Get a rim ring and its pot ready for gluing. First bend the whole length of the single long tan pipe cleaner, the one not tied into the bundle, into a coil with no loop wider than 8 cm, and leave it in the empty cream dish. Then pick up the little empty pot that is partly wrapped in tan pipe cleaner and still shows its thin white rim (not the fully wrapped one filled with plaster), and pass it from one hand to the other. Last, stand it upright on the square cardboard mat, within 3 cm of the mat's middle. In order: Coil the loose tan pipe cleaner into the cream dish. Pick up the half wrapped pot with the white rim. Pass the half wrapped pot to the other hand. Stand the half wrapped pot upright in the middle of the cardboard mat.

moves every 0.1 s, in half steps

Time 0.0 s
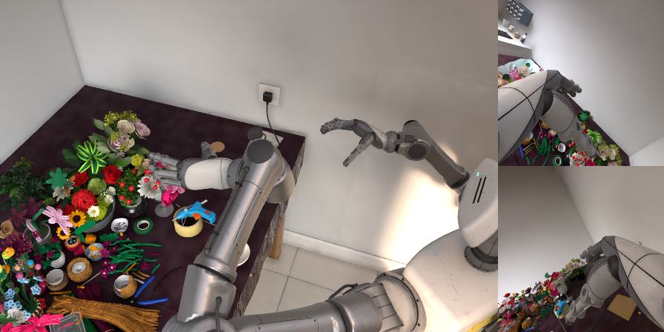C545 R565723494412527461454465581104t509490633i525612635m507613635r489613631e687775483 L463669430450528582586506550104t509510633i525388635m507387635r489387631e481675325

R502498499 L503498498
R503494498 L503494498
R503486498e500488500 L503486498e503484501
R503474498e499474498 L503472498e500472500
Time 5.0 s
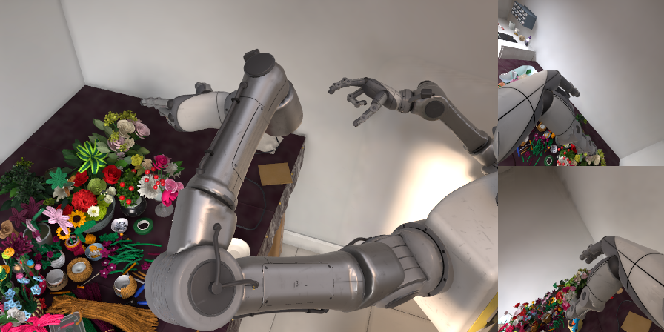C545 R567688493413526459452470582098t509495633i526608635m507610635r489543571e691735479 L463632430450531581584494554068t509507633i517394636m507453580r489457571e484629325

R528588492480494493500t501503500i500497500m500497500r500501500 L508550502512484453500t500491502i500503501m500500499r500500499
R530600491477492493500t501503499i500495499m500496500r500500501e535538446 L508558502513484448500t501497500i500498499m500501500r501500500
R529604490476492491500t500502499i500495499m500495500e532538444 L509560499514484445500t500497500i499499499m500500501
R528606488476492491500t501507500i500492500m500491500e529536443 L507562500516482444500t500498500i499500499m500500501
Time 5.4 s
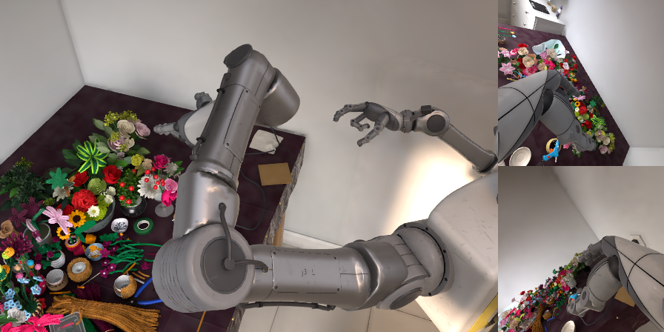C545 R573709492416523450446486583084t511502634i526601636m506604636r489544572e699743468 L465645431454541579568459561062t510502634i516394636m507453580r490457571e486624327

R531606489478492490500t502510500i500490500m500490500e524534443 L507562500516482444500t501496500i500504500
R532602490478492490500t502510500i500489500m500489500 L508562502514482445500t501496500
R529598490479494492500t502509500i500490500m500489500 L507562500514482445500i500504500r499500500
R523584491481494492500t502509500i500490500m500489500 L507564500516482444500t501496500i500503500
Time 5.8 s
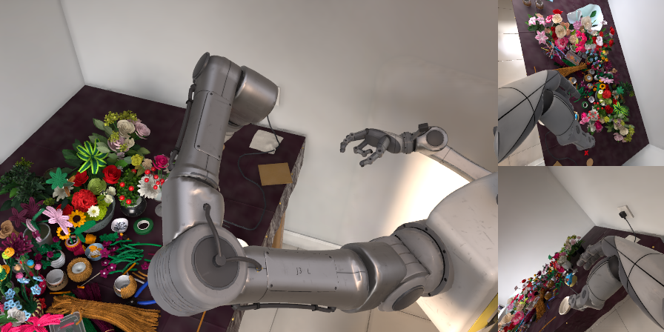C545 R579731489421520442442504581058t513514634i526587636m506590636r489543572e704750456 L467659432461550578536431562055t511497634i516399636m507453581r490457571e483627328

R519566493484494493500t501508500i500495500m500495500 L507564500516484444500t501496500i500503500
R513544495490496494500t500502500i500495500m500495500 L504564500516484444500t501496499i500505499
R510528497495498499500t500502500m500495500 L506564499516484444500t501496498i500508496
R505512497497500499500t500507499i500495499m500495499r500500499 L507564500516484444500t501495496i500509493
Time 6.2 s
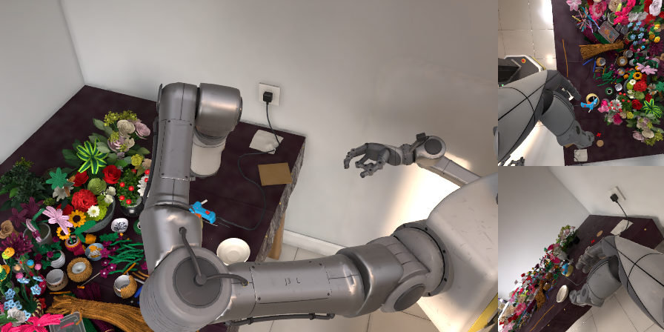C545 R582742488423517438440513579045t514520634i526580636m506581636r489543572e705752451 L468673432472554579495417555046t512492633i516407634m507453581r489457571e478639326

Rt501519496i499490498m500491497r500500497 L507566500516482444500t501495495i500504496
Rt500501500i500501500m500499500r501500500 L507566500516482444500t501496495i500504495
Rt499494501i500504501r500500501 L507566500517482446500t501496495i500504495
L509566499517484446500t501496495i500505495e491578477
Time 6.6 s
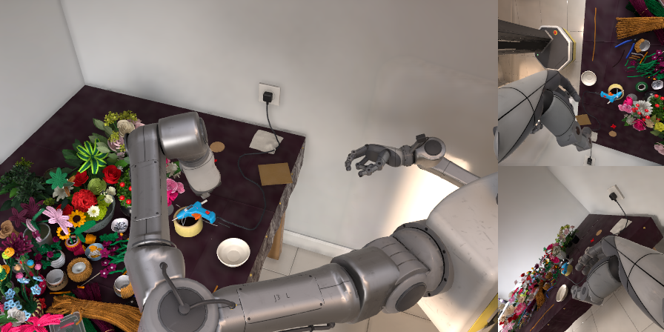C545 R582742488423517438440513579036t515526634i525578635m506578635r490543571e705752451 L469688433483555582454422542035t513485627i516414627m507453581r489457571e475654322

L509566499517484446500t501496496i500505497e495586475
L509566499517482446500i501505498
L509568499517482446500t501498499
L508566498517480446500t501495499i501505500
